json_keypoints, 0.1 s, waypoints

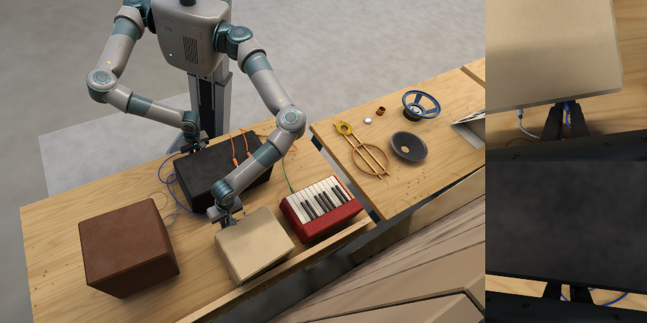R 444 206 50, 7 8 -99, 78 -63 1, 13. L 669 459 50, 7 9 -99, 79 -61 0, 13. Base. Camera 1040 596 1168, -52 -15 -84, -38 92 8
{"right": {"points": [435.8, 196.1, 169.5, 431.7, 216.0, 50.1, 457.0, 195.5, 50.3]}, "left": {"points": [659.7, 448.1, 168.8, 681.6, 449.2, 49.7, 655.7, 469.3, 49.6]}, "base": [0.0, 0.0, 0.000]}

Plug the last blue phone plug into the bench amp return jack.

{"right": {"points": [435.0, 195.5, 168.7, 427.6, 220.0, 49.4, 462.3, 192.0, 49.8]}, "left": {"points": [662.2, 455.1, 168.2, 680.0, 461.8, 49.3, 664.2, 474.0, 49.3]}, "base": [0.2, 0.2, 0.000]}
